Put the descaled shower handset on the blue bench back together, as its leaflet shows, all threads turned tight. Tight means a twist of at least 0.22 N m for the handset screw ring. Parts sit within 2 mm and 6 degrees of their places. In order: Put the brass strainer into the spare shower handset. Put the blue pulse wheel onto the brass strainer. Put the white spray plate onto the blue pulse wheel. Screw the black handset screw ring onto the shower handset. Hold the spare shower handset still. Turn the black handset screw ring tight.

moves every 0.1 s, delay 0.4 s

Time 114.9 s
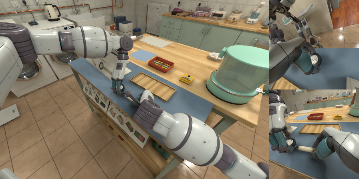C544 R502626355451576543566500575007t522537653i524574654m509555579e607618258 L477621378500600500513500599058t522481653i534402654m509402654e396541347 E524544

hold
Lt500491499i499506500m500505499
L500498500500499500500t500497500i500502500m500502500
L500497500500498500500t500501500i500499500m500499500
L500497500500496500500
L500498500500486500500i500499500m500499500
L499499500500474500500t500501500i500499500m500499500e483500492
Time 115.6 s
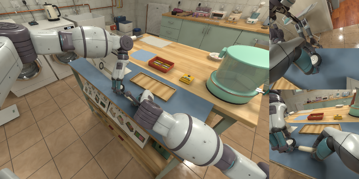C544 R502626355451576543566500575007t522537653i524574654m509555579e607618258 L477621378500600500513500599059t522481653i534402654m509402654e396541347 E524544

L498500501500459500500t500503500i500497500m500497500
L498500501500448499500t500507500i500494500m500494500e457501476
L498501500500442499500t500506500m500495500
L498499500500441499500t500503500i500498500m500498500e449499466
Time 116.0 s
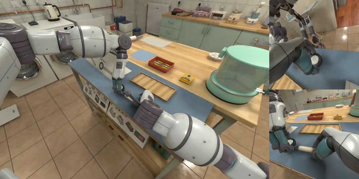C544 R502626355451576543566500575007t522537653i524574654m509555579e607618258 L477620378500600500494500600063t521483653i534400654m509400654e392541345 E524544

L498499500501442498500
L499499500501445498500
L499500499501451498500e464497468
L499500499501459498500
